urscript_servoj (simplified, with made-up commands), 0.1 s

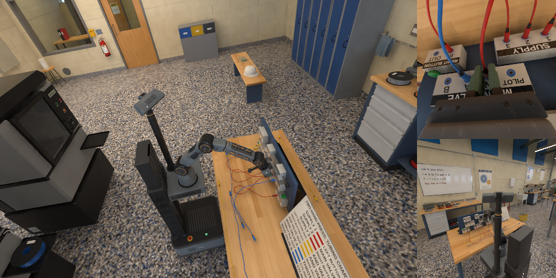R joints 23 37 80 10 41 -24, 625 -213 163, 39 -3 -92, 9 100 0, 12. Torso joints 462. Base. Camera 217 -1064 1327, 4 76 -65, 97 -19 -15
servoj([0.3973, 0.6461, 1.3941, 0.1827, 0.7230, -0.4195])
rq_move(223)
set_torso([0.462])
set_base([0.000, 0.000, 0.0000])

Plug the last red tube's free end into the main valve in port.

servoj([0.3948, 0.6657, 1.3626, 0.1849, 0.7224, -0.4169])
rq_move(254)
set_base([0.000, 0.000, 0.0002])
